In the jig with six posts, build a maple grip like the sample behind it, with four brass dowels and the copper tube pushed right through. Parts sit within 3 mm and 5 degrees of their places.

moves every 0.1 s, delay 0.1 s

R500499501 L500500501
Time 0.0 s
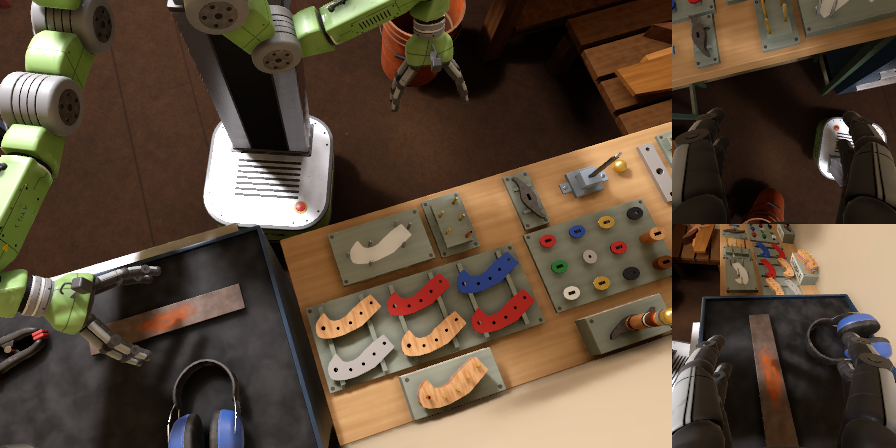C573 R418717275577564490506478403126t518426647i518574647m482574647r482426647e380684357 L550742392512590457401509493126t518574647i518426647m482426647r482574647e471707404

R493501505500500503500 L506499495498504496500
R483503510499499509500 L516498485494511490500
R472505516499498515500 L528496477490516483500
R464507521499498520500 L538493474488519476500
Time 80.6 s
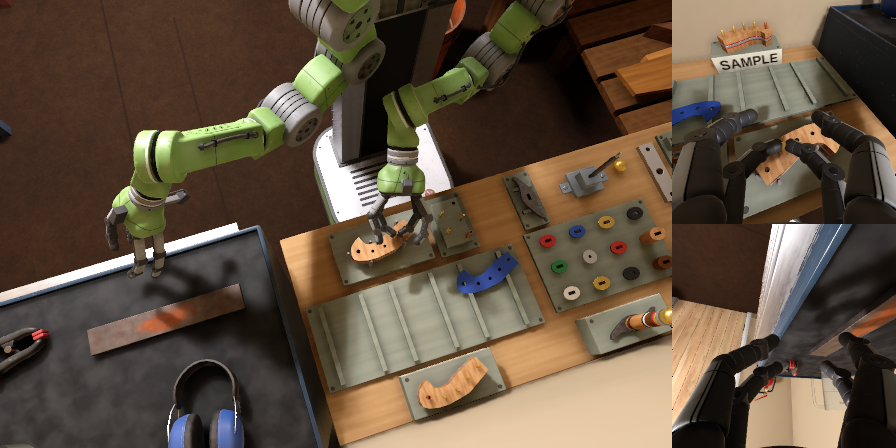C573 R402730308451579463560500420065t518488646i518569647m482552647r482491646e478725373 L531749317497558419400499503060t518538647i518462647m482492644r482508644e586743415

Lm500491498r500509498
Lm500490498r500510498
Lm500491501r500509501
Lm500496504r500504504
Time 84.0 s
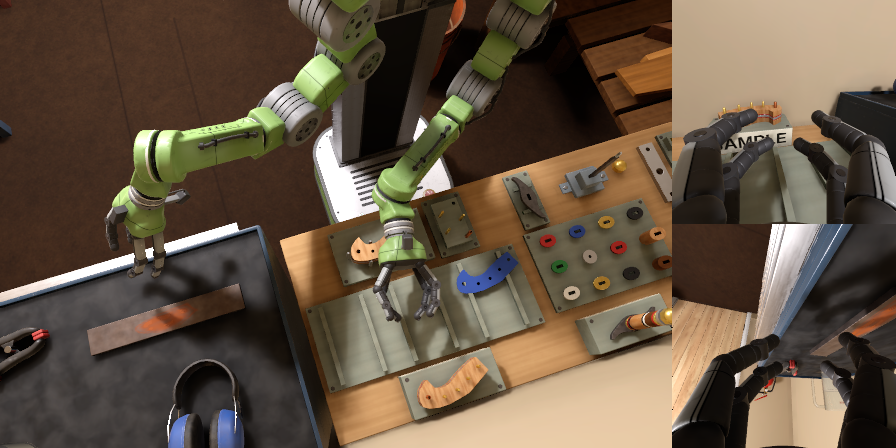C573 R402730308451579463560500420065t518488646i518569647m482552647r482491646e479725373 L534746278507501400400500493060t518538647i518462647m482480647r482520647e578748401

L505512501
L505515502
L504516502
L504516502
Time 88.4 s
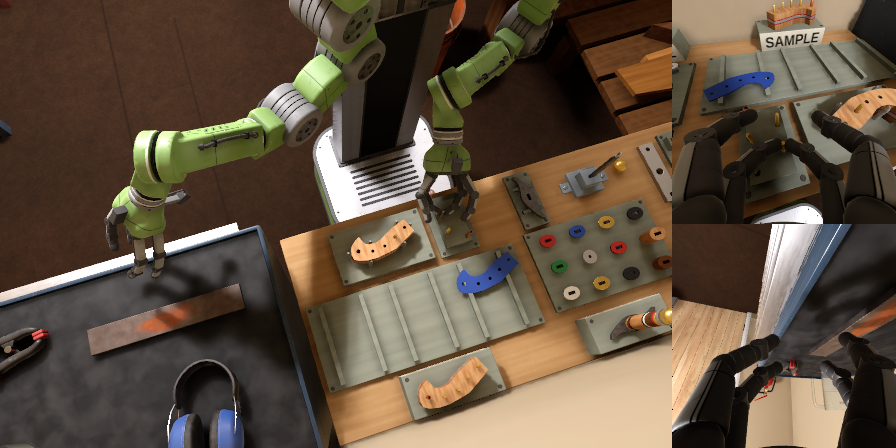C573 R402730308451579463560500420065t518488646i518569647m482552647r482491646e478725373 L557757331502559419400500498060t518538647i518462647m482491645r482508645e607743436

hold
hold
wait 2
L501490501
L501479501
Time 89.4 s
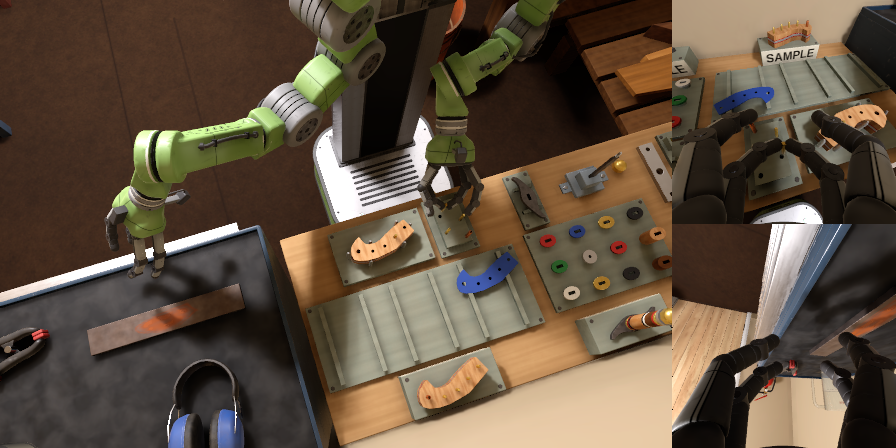C573 R402730308451579463560500420065t518488646i518569647m482552647r482491646e478725373 L554743330502559419400500498060t518538647i518462647m482492644r482508644e601741430

L466500487
L474503491
L487503496
L496501500
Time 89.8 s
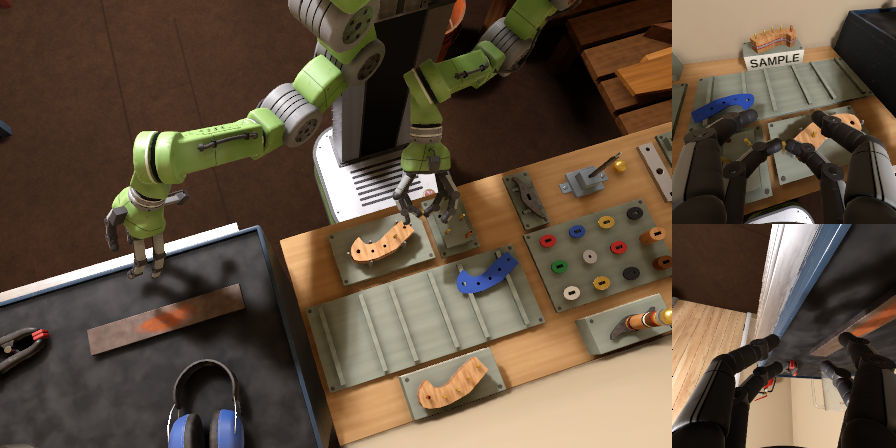C573 R402730307451579463560500420065t518488646i518569647m482552647r482491646e478725373 L543744326502559419400500497060t518538647i518462647m482492644r482508644e594741423

hold
hold
L492502497
L484504492500500501500
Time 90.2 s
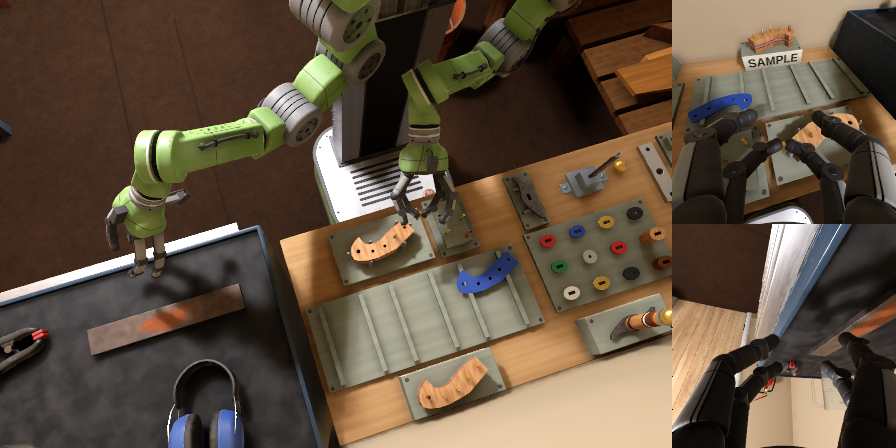C573 R402730308451579463560500420065t518488646i518569647m482552647r482491646e478725373 L542744326502559419400500498060t518538647i518462647m482492644r482508644e593741422

L483504492
L489504495
L495504498
L500504500
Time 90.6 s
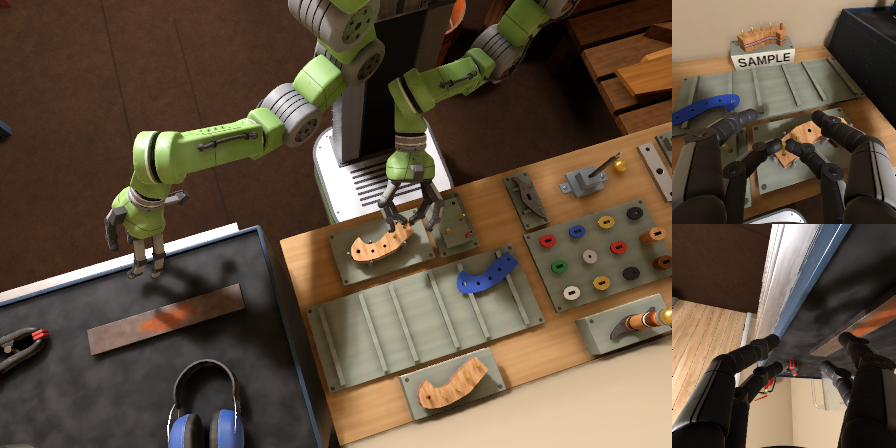C573 R402730307451579463560500420065t518488646i518569647m482552647r482491646e478725373 L536746323502559419400499497060t518538647i518462647m482492644r482508644e589742419

L501504501
L501504501
L501503501
L501503501
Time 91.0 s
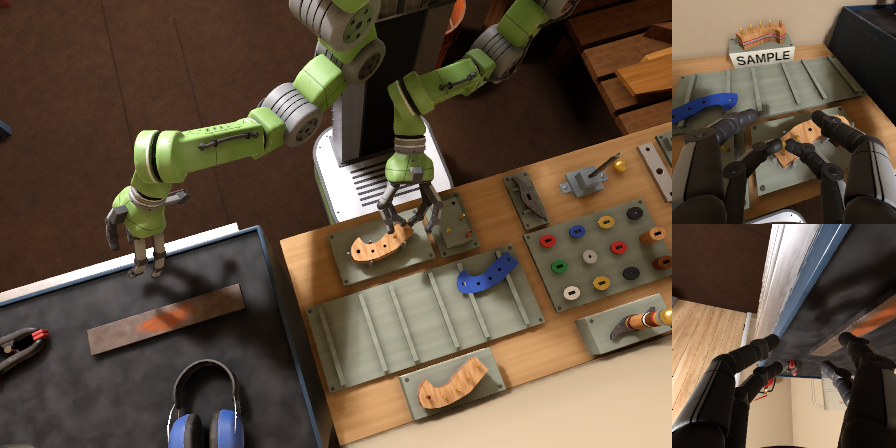C573 R402730308451579463560500420065t518488646i518569647m482552647r482491646e478725373 L537748323502559419400499498060t518538647i518462647m482492644r482508644e590742419

hold
hold
hold
L501502501
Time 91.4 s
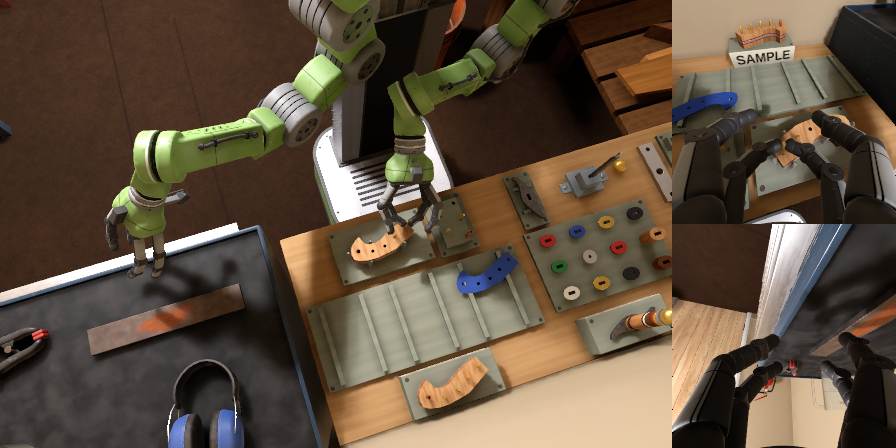C573 R402730308451579463560500420065t518488646i518569647m482552647r482491646e478725373 L537748323502559419400499498060t518538647i518462647m482492644r482508644e590742419

L501504501
L501505500
hold
L501503500
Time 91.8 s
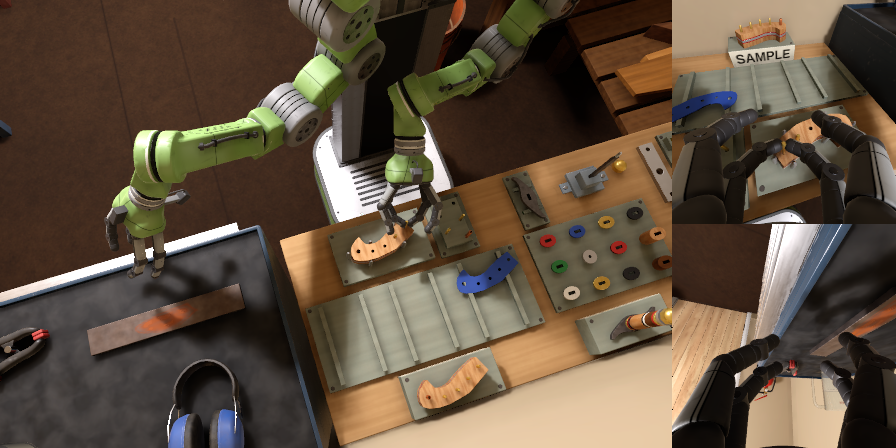C573 R402730308451579463560500420065t518488646i518569647m482552647r482491646e478725373 L537749323501559419400499498060t518538647i518462647m482492644r482508644e590742419

hold
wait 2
Lm500489499r500511499
Lm500491498r500509498
Lm500490498r500510498
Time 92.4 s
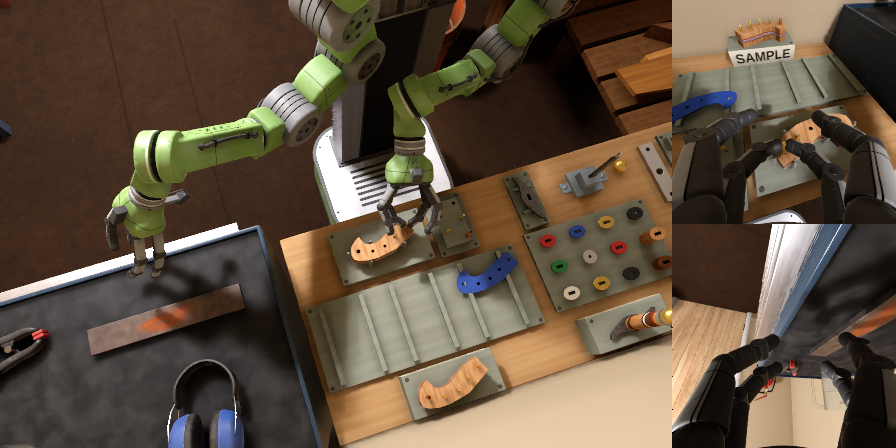C573 R402730308451579463560500420065t518488646i518569647m482552647r482491646e478725373 L537750323501559419400499498060t518538647i518462647m482489643r482512643e590743419

Lm500490501r500510501
Lm500495503r500505503
Lm500499504r500501504
hold
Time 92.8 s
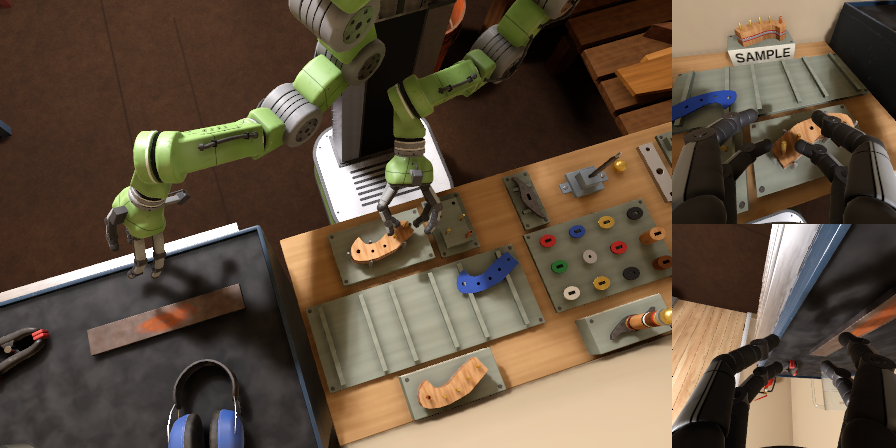C573 R402730308451579463560500420065t518488646i518569647m482552647r482491646e478725373 L537750323502559419400499498060t518538647i518462647m482478644r482522644e590743419

hold
hold
hold
L501497490493499500500
L502495477485499499500
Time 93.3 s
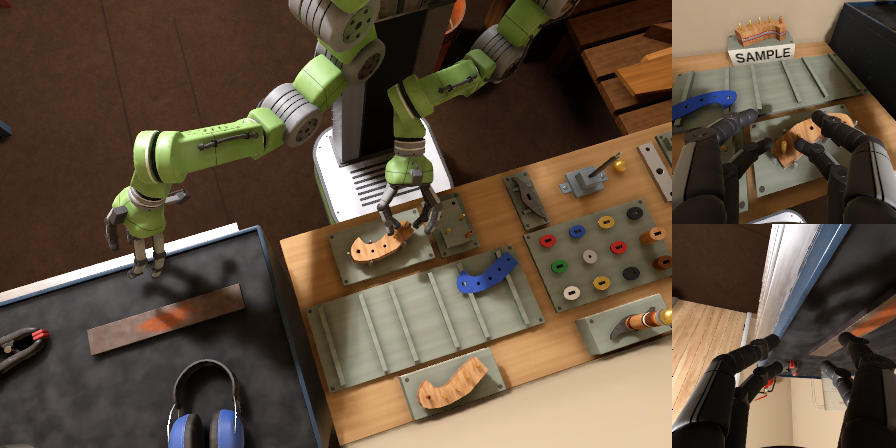C573 R402730308451579463560500420065t518488646i518569647m482552647r482491646e478725373 L537750322502558419400499497060t518538647i518462647m482480646r482520646e590743419

L503496465481499498500
L503497457480499499500
L504498453480498499500
L504497453480499499500
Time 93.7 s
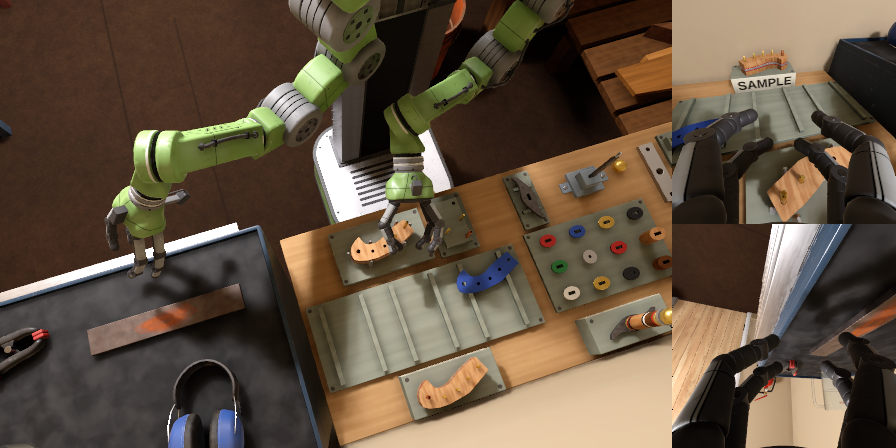C573 R402730308451579463560500420065t518488646i518569647m482552647r482491646e478725373 L538748306504536407400500495060t518538647i518462647m482480646r482520646e587746416

L505494455480499498500
L505490458480499498500
L505486468481499499500
L504485478482499499500
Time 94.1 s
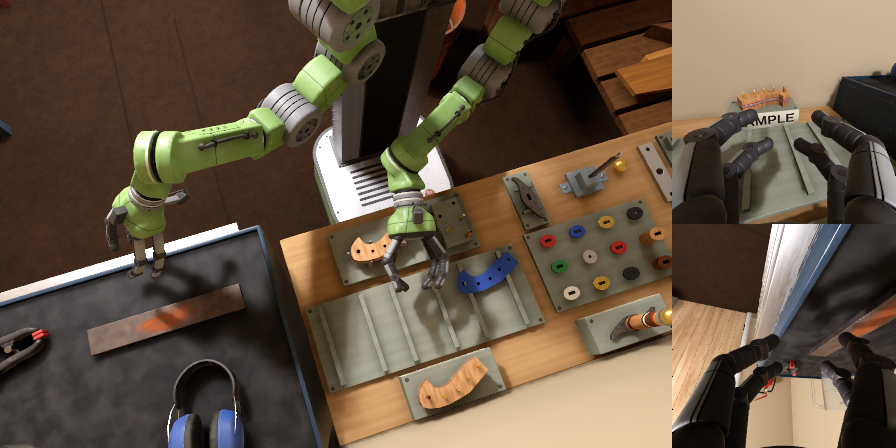C573 R402730307451579463560500420065t518488646i518569647m482552647r482491646e478725373 L539745290507513401400501493060t518538647i518462647m482480646r482520646e584748410

L503492490488500499500
L501501497
L501506501
L501507501
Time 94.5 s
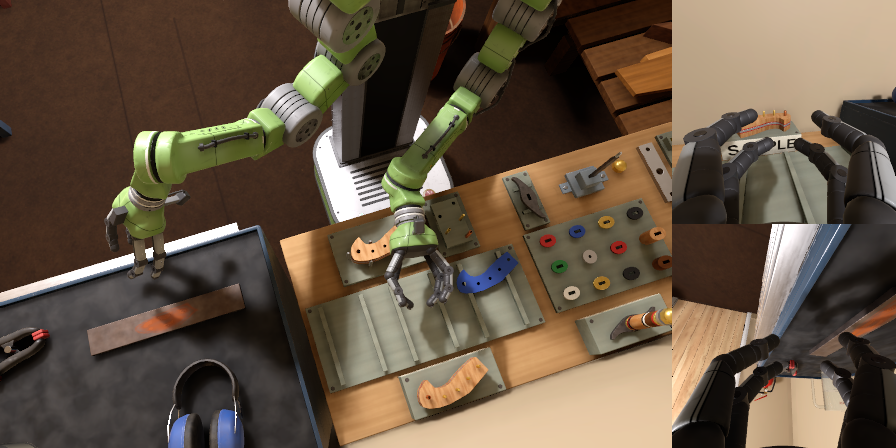C573 R402730307451579463560500420065t518488646i518569647m482552647r482491646e479725374 L540742283507496400400500493060t518538647i518462647m482480646r482520646e582749407

L502511501
L503513500
L504514500497499500500
L503514501
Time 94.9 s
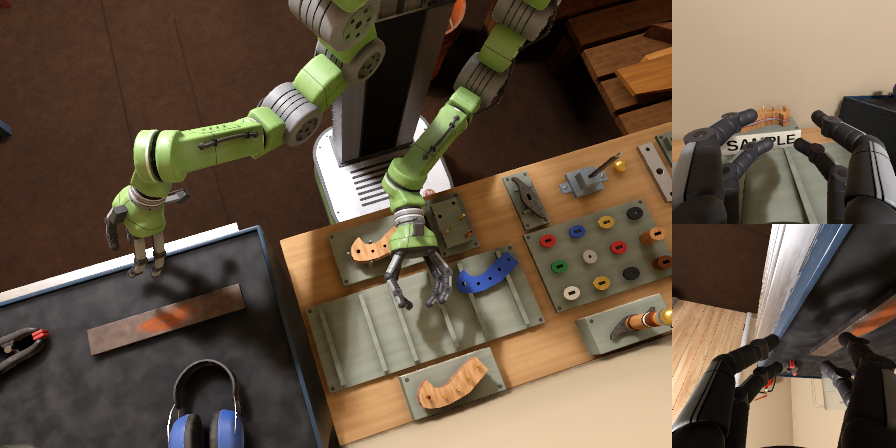C573 R402730308451579463560500420065t518488646i518569647m482552647r482491646e479725373 L540744283507499400400500493060t518538647i518462647m482480646r482520646e582749407

L503514502
L503513502
L503510502
hold
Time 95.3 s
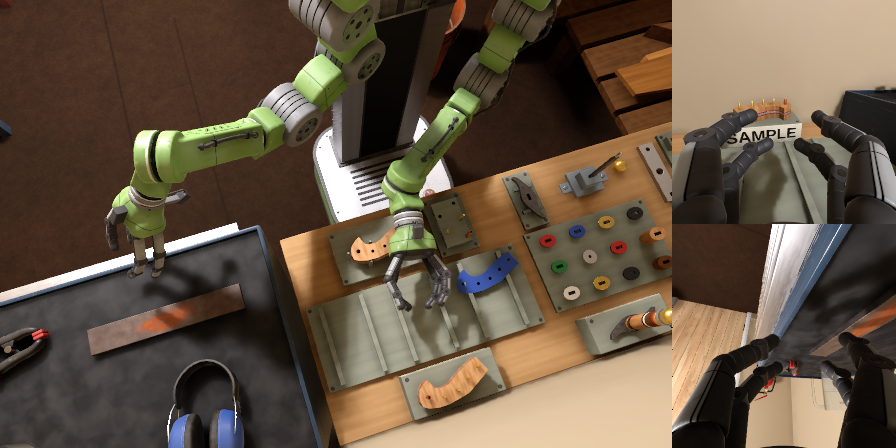C573 R402730308451579463560500420065t518488646i518569647m482552647r482491646e479725373 L540748283507500400400500493060t518538647i518462647m482480646r482520646e582749407

hold
hold
L503506501
L503508501
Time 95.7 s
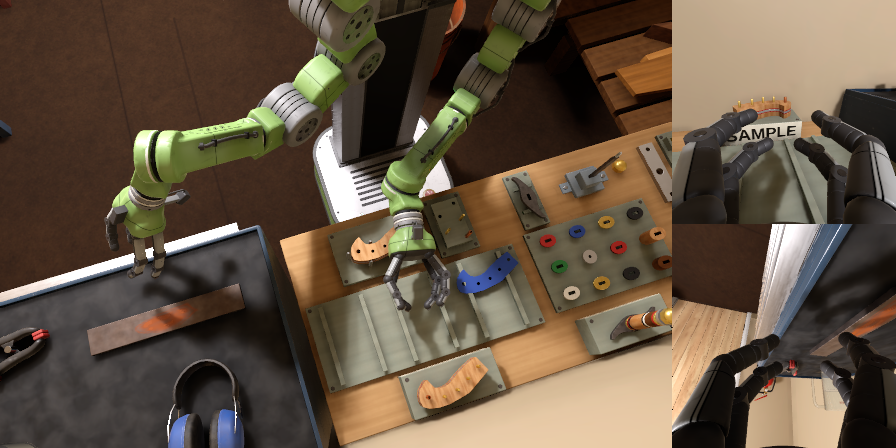C573 R402730308451579463560500420065t518488646i518569647m482552647r482491646e478725373 L540749283507501400400500493060t518538647i518462647m482480646r482520646e582750407

L503510501
L504510502
hold
hold
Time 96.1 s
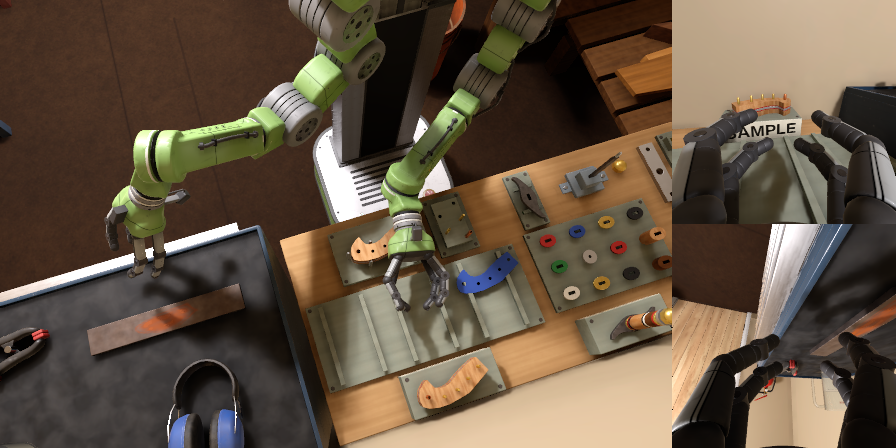C573 R402730308451579463560500420065t518488646i518569647m482552647r482491646e478725373 L540751283507501400400499493060t518538647i518462647m482480646r482520646e582750407

L504506502
hold
L504504502
L505494502496500500500
L507483506499500500500
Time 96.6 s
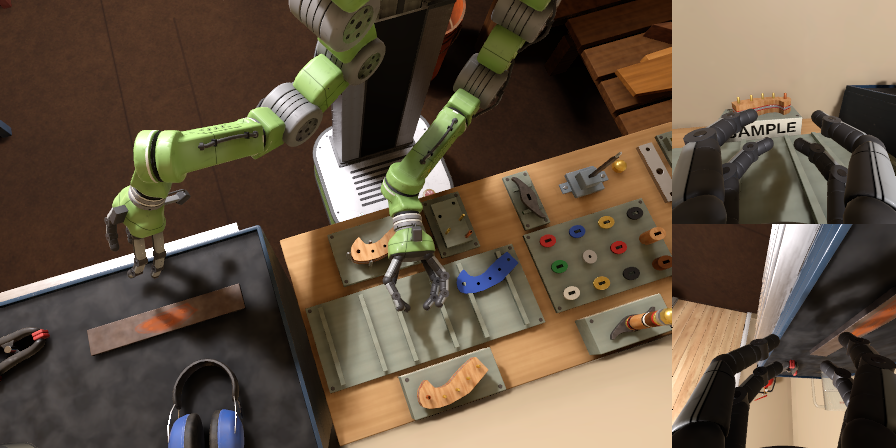C573 R402730308451579463560500420065t518488646i518569647m482552647r482491646e478725373 L540751283507503400400500493060t518538647i518462647m482480646r482520646e582750407

L516480522505500500500
L524489540512501500500
L530495551516501501500
L530497552518501501500
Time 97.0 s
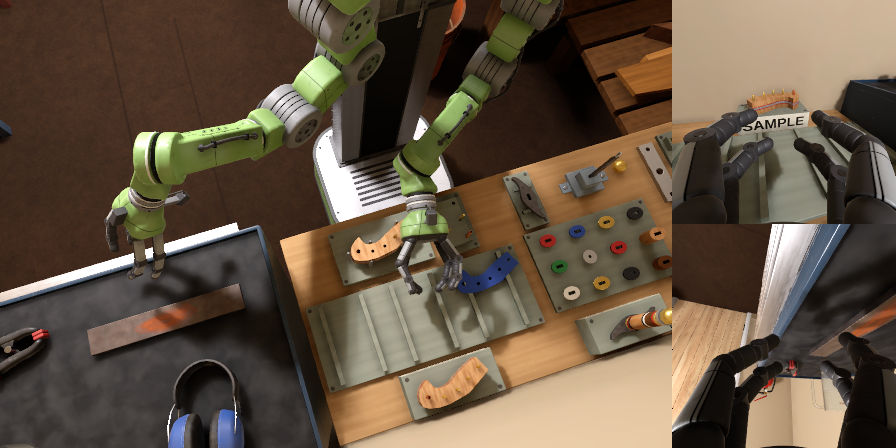C573 R402730307451579463560500420065t518488646i518569647m482552647r482491646e478725373 L547746293506514401400501494060t518538647i518462647m482480646r482520646e588749414

L530498551519502501500e526492535
L529499550520502501500
L529499551520502502500
L528500550520501502500
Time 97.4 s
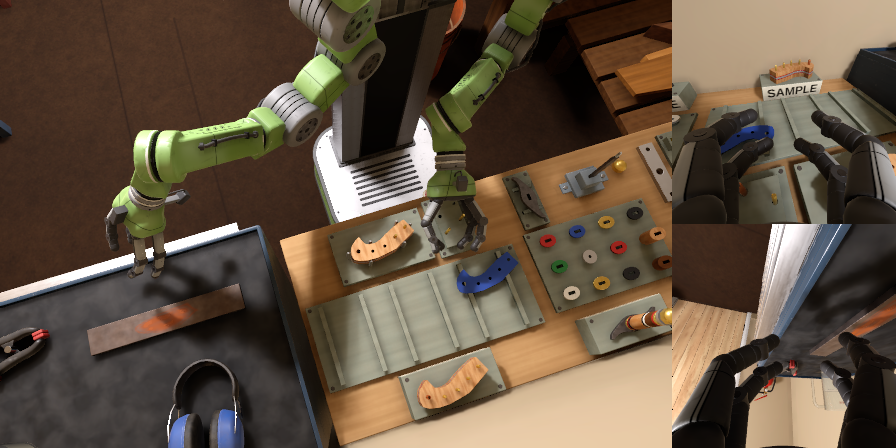C573 R402730308451579463560500420065t518488646i518569647m482552647r482491646e478725373 L560746314504540408400501496060t518538647i518462647m482480646r482520646e599746429

L524510542516501501500
L517521530512501500500
L510526516507500500500
L504522506
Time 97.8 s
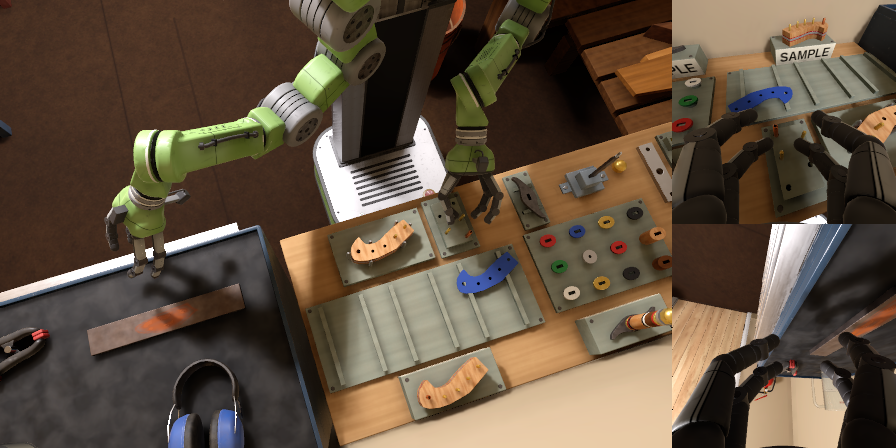C573 R402729308451579463560500420065t518488646i518569647m482552647r482491646e478725373 L568752329502558418400500498060t518538647i518462647m482480646r482520646e606741441

L500514501
hold
L500500501
hold
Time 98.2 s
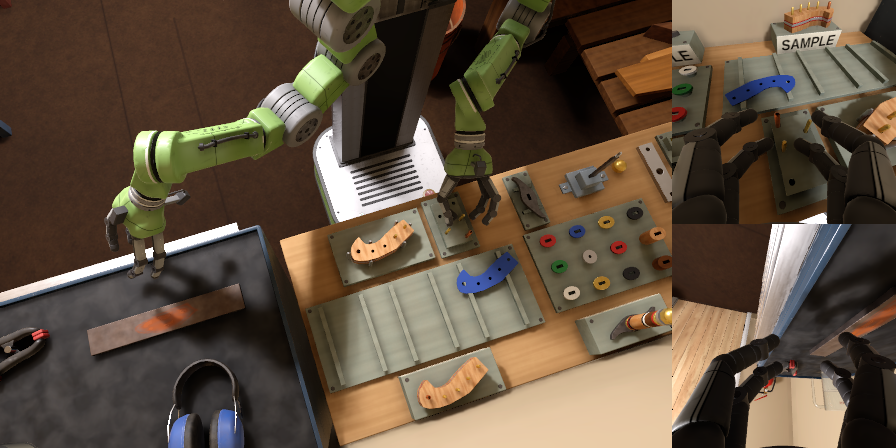C573 R402730307451579463560500420065t518488646i518569647m482552647r482491646e478725373 L569757330502559419400500497060t518538647i518462647m482480646r482520646e608741443

Lm500509501r500491501
Lm500514499r500486499
Lm500514498r500486498
hold
Lm500508497r500492497
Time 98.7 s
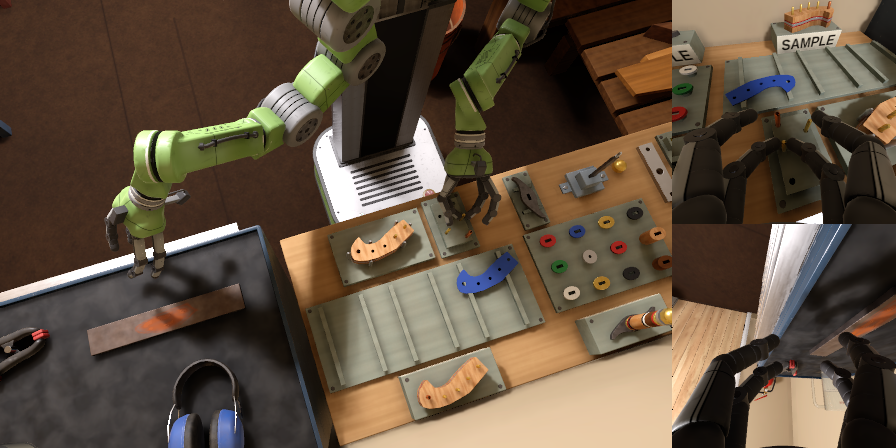C573 R402730308451579463560500420065t518488646i518569647m482552647r482491646e478725373 L569757330502559419400500497060t518538647i518462647m482491646r482509646e608741443

Lm500511495r500488495
Lm500515493r500484493
Lm500519491r500481491
Lm500520490r500480489
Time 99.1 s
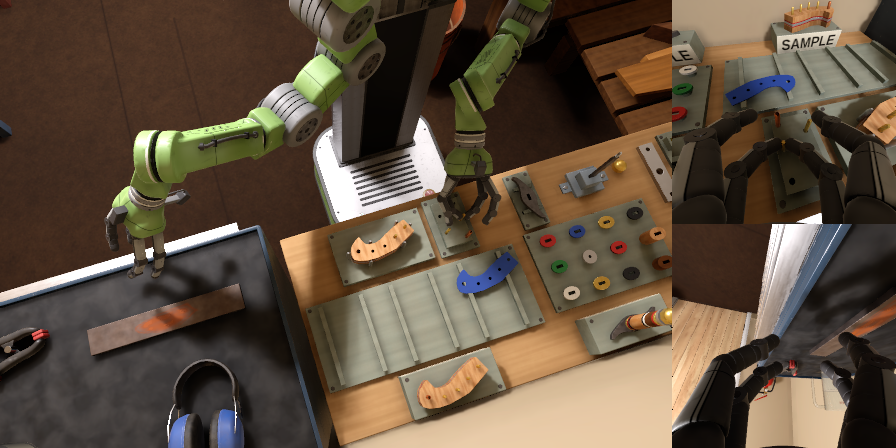C573 R402730308451579463560500420065t518488646i518569647m482552647r482491646e478725373 L569757330502559419400500497060t518538647i518462647m482491646r482508646e608741443

Lm500520489
hold
hold
Lm500514492r500487492
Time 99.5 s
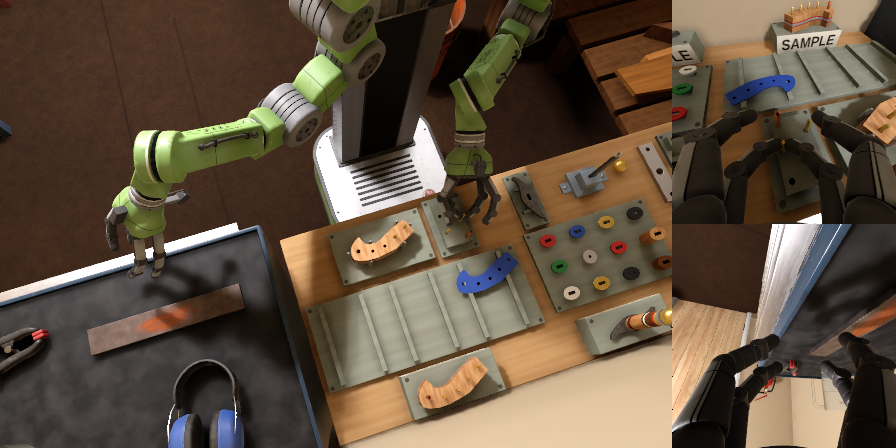C573 R402730308451579463560500420065t518488646i518569647m482552647r482491646e478725373 L569757330502559419400500497060t518538647i518462647m482492646r482508646e608741443

hold
hold
Lm500513493
hold
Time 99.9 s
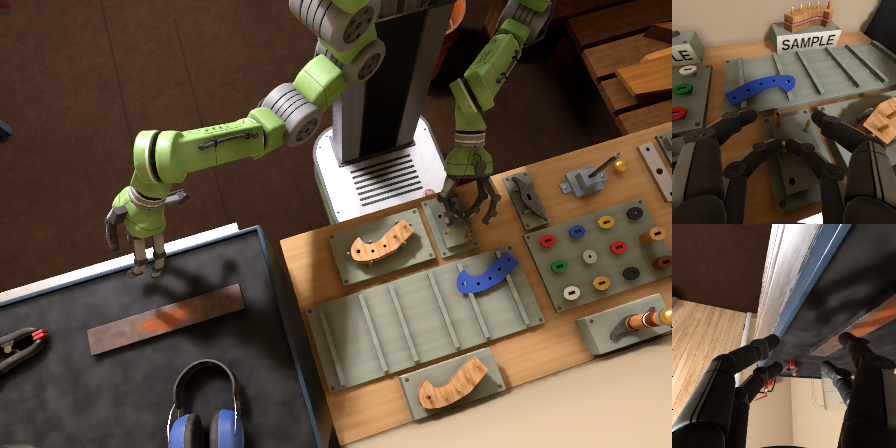C573 R402730308451579463560500420065t518488646i518569647m482552647r482491646e478725373 L569757330502559419400500497060t518538647i518462647m482492645r482509645e608741443

Lm500513493r500487493
hold
hold
hold
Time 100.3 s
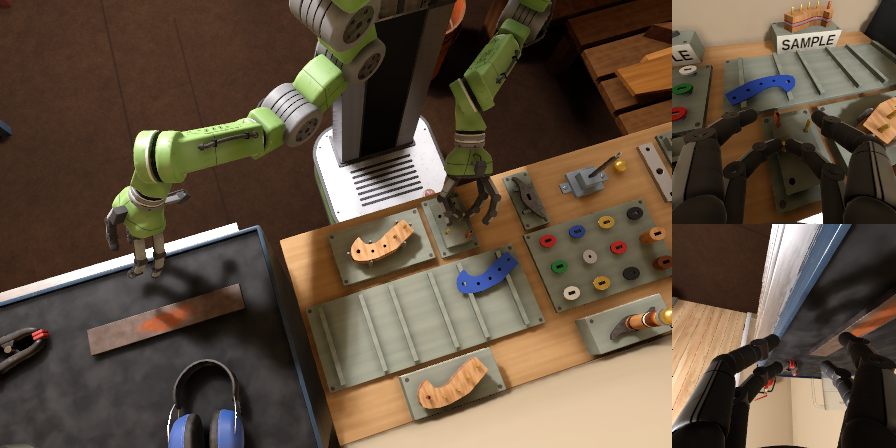C573 R402730308451579463560500420065t518488646i518569647m482552647r482491646e478725373 L569757330502559419400500497060t518538647i518462647m482492644r482509644e608741443

L501490501
L500480501
L499467500
L495463499500501500500
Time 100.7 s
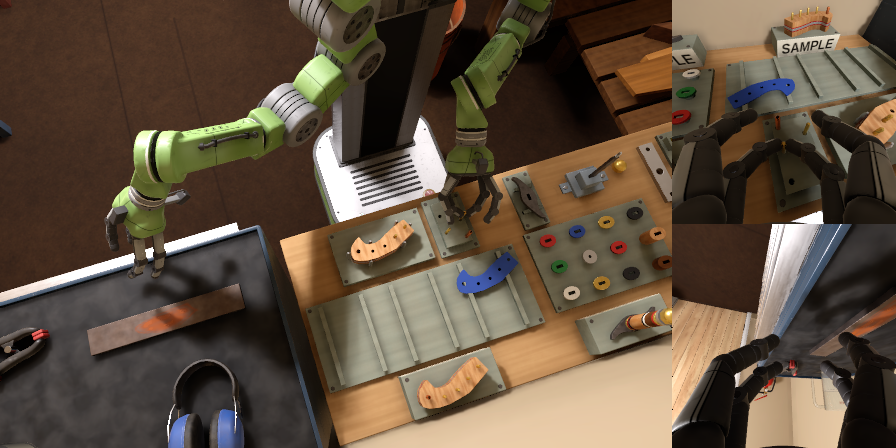C573 R402730308451579463560500420065t518488646i518569647m482552647r482491646e478725373 L569752330502559419400500497060t518538647i518462647m482492644r482509644e606740441

L479470496500502500500
L462483493500503500500
L451494491500504500500
L448498490500504500500
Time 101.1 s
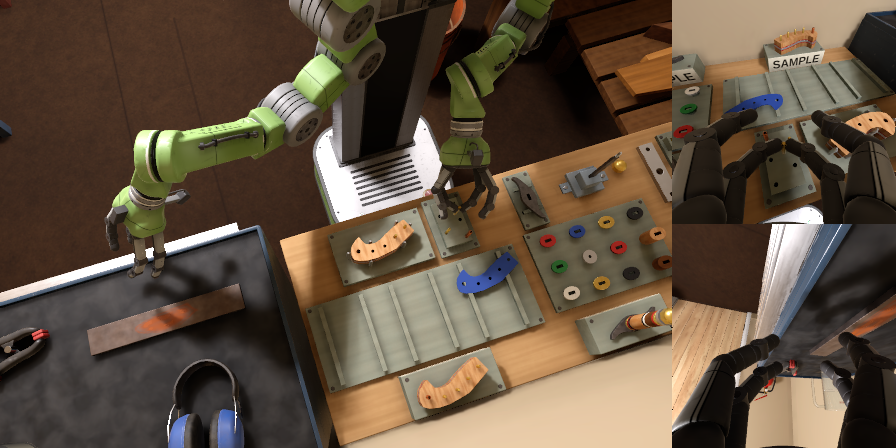C573 R402730308451579463560500420065t518488646i518569647m482552647r482491646e478725373 L560742328500559419400500500060t518538647i518462647m482492644r482509644e603739433

L447500490500504500500
L448501491500504501500
L450502492500504501500
L454503492500504501500
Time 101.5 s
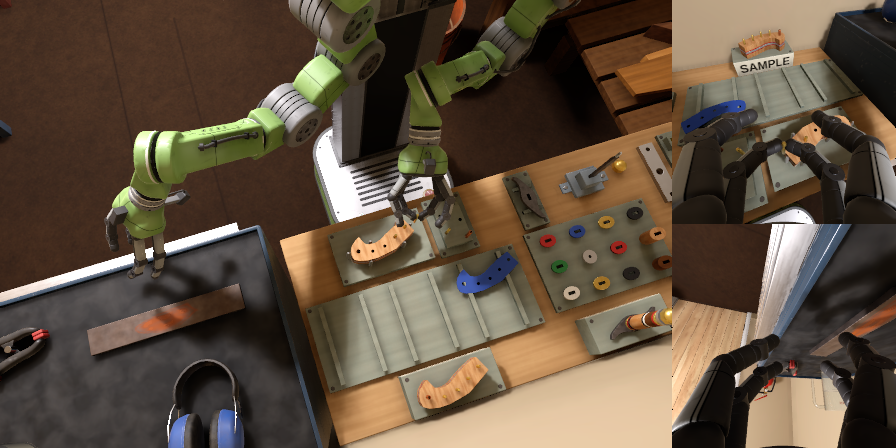C573 R402730307451579463560500420065t518488646i518569647m482552647r482491646e478725373 L538742324497559419400501504060t518538647i518462647m482492644r482509644e592740421

L464504494
L475505496
L488503498
L497501500
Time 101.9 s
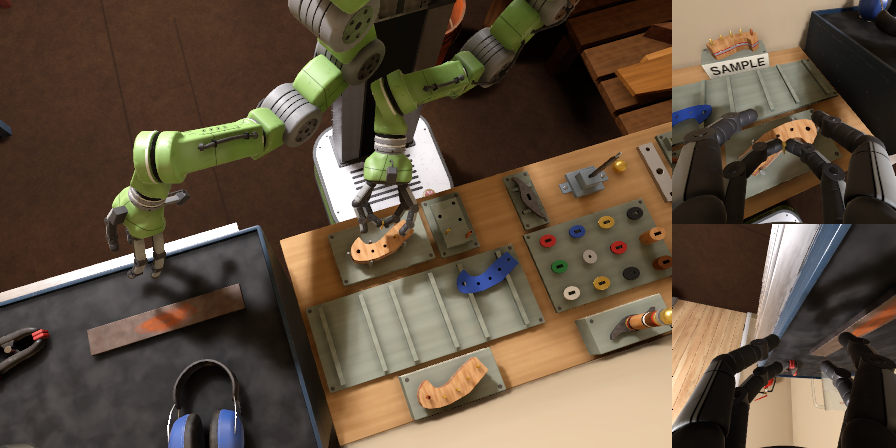C573 R402730307451579463560500420065t518488646i518569647m482552647r482491646e479725373 L522744321494559419400500507060t518538647i518462647m482492644r482509644e582739413

L501500501
hold
hold
hold
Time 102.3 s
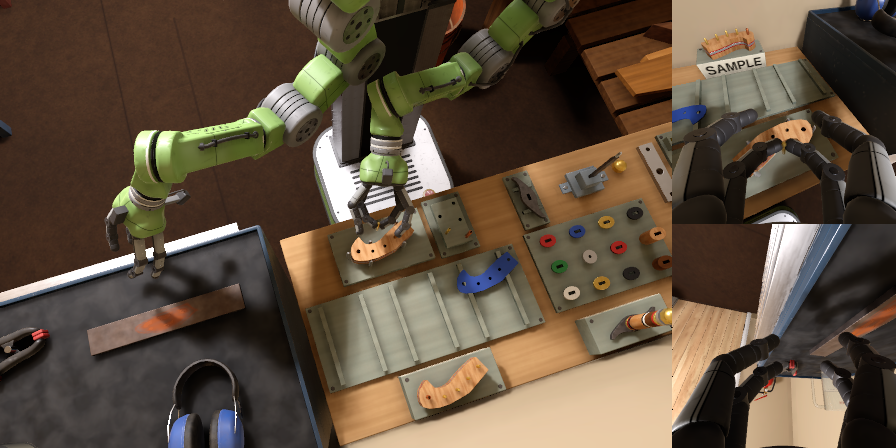C573 R402730308451579463560500420065t518488646i518569647m482552647r482491646e479725373 L521744321493559419400500508060t518538647i518462647m482492644r482509644e582739414

L507501491
L512503481
L512504481
L508504487
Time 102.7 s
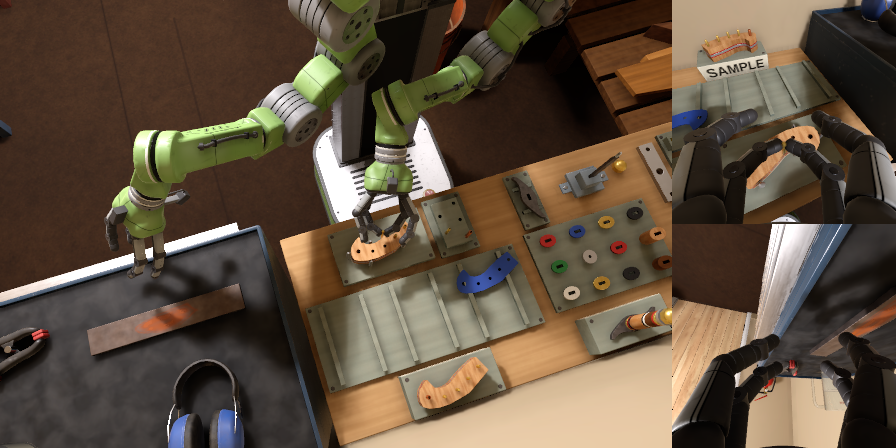C573 R402730308451579463560500420065t518488646i518569647m482552647r482491646e478725373 L525745315493559419400500508060t518538647i518462647m482492644r482509644e582739412

L505504494
L502504499
L501504502
L500504502
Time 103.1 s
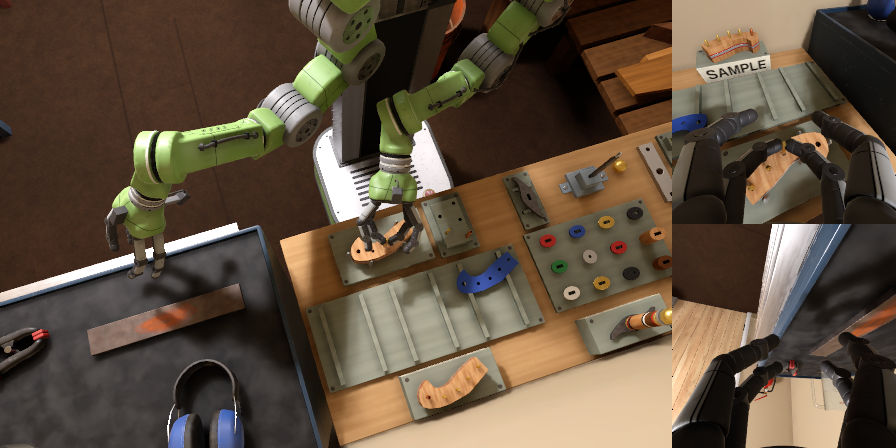C573 R402730308451579463560500420065t518488646i518569647m482552647r482491646e478725373 L526747313493559419400500508060t518538647i518462647m482492644r482509644e582740412

L501503501
L501502501
L501501501
hold
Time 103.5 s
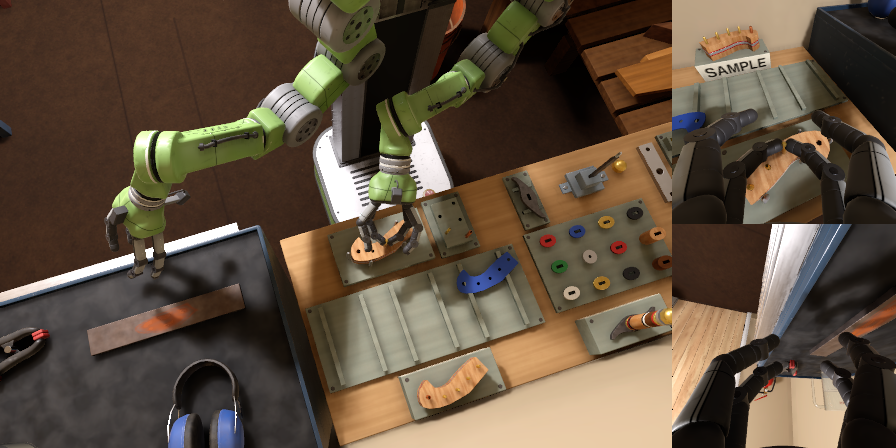C573 R402730308451579463560500420065t518488646i518569647m482552647r482491646e478725373 L526748313493559419400500508060t518538647i518462647m482492644r482509644e583740412

hold
L500502501
L500504501
L501505501
L501505500
hold
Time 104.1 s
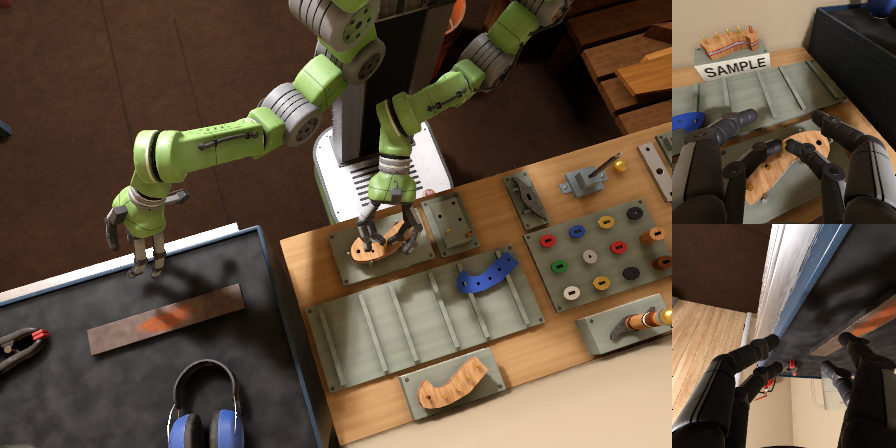C573 R402730308451579463560500420065t518488646i518569647m482552647r482491646e478725373 L525748313493558419400500508060t518538647i518462647m482492644r482509644e583740412

hold
hold
Lm500489499r500511499
Lm500491498r500509498
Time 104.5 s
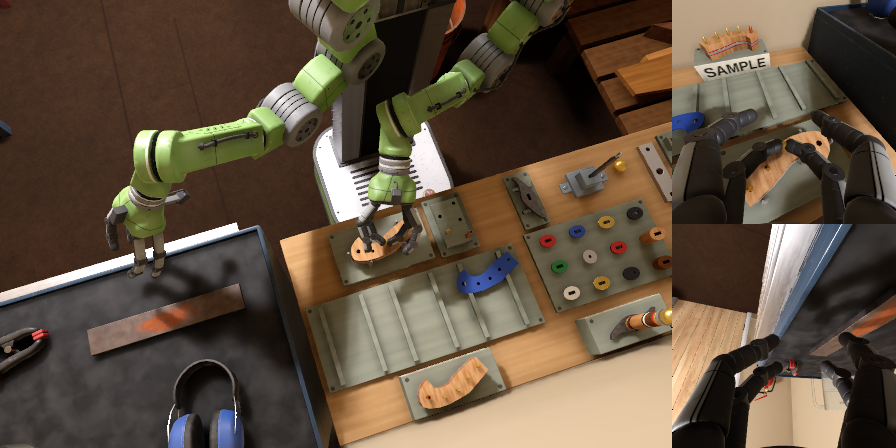C573 R402730308451579463560500420065t518488646i518569647m482552647r482491646e478725373 L525749313493559419400500508060t518538647i518462647m482491643r482510643e583740412

L501503501m500490498r500510498
Lm500491501r500509501
Lm500495504r500504504
Lm500499504r500500504
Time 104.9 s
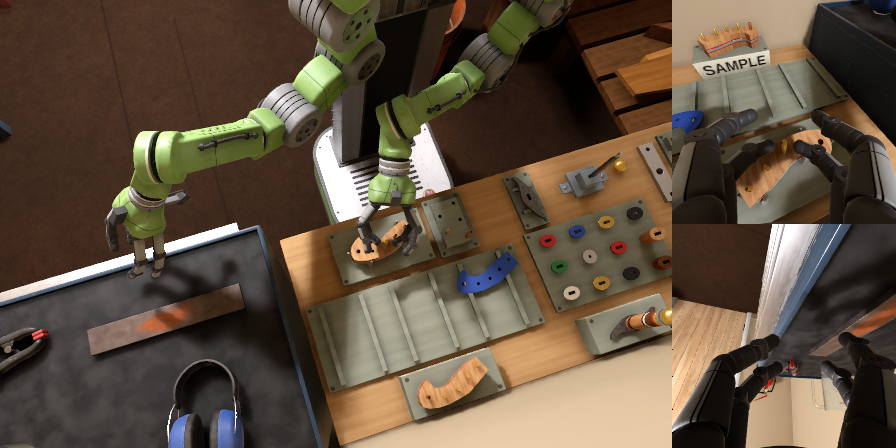C573 R402730307451579463560500420065t518488646i518569647m482552647r482491646e478725373 L526750313493559419400500508060t518538647i518462647m482480643r482520642e583740412

Lm500501503r500498503
hold
hold
hold
L500495489492498500500
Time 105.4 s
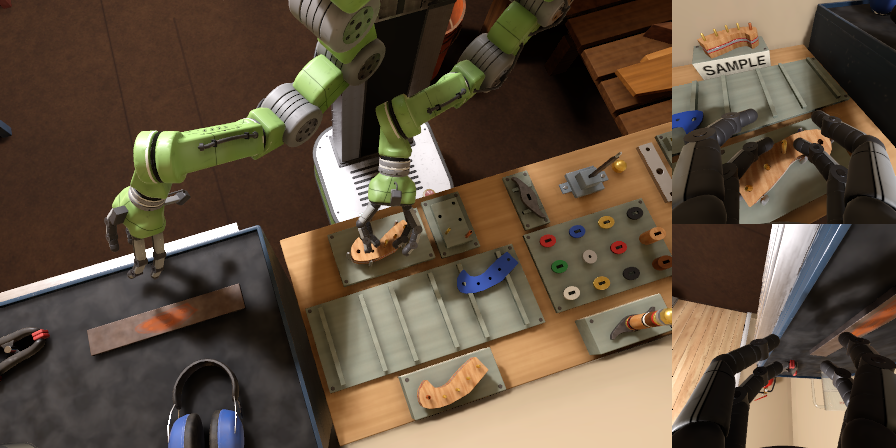C573 R402730307451579463560500420065t518488646i518569647m482552647r482491646e478725373 L526750313493559419400500508060t518538647i518462647m482480646r482519646e583740412

L500492476485497500500
L500493464481496500500
L501496456480496500500
L502497453480497500500
